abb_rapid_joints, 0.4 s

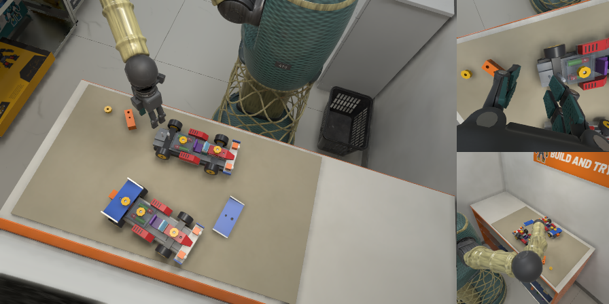R joints 166 56 9 129 -67 -64 72, 535 -389 142, 1 1 -100, 53 85 1, 55. Torso joints 603. Base. Camera 1020 -96 1083, -42 -1 -91, -26 96 11
MoveAbsJ [165.9,55.8,8.6,128.7,-66.9,-63.6,72.2], vmax, fine, tool0;
g_MoveTo 54.5;
Set_torso [603.2];
Set_base [0.0,0.0,0.0];

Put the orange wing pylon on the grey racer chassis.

MoveAbsJ [169.4,66.5,7.9,127.6,-73.1,-73.4,45.6], vmax, fine, tool0;
